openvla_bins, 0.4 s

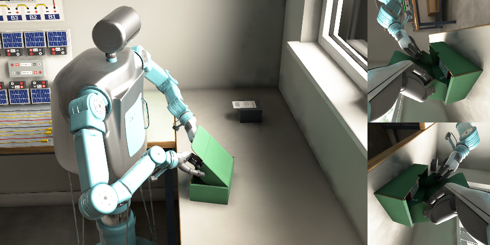R 70 188 1672, 80 59 14, 27 -55 79, 0, tips 15 43 122, 20 55 124, 5 55 123. L 106 101 1830, 80 59 13, 14 -39 91, 0, tips 17 -42 122, 24 -54 124, 4 -54 124. Base. Camera 1898, -2 -88 -48

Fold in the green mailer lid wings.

124 138 132 119 136 108 0 128 128 128 128 128 128 128 128 128 125 136 136 130 141 111 0 128 128 128 127 129 128 128 128 128 128 128 128
